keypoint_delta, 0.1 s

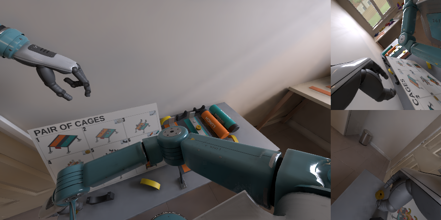R -332 522 40, 0 100 0, -98 0 -21, 24, tips 15 20 124, 15 74 126, 6 44 74. L -267 196 276, 0 100 0, -92 0 -38, 19, tips 16 -22 124, 16 -70 125, 7 -43 74. Base. Head -21 43. Camera 1329, 0 69 73, 100 0 0

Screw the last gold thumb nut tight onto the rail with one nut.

R500511500495500499505500501t500502500i500497500m499500500 L500500500496500498504500501t500500500i500500500m500500500 B500500500
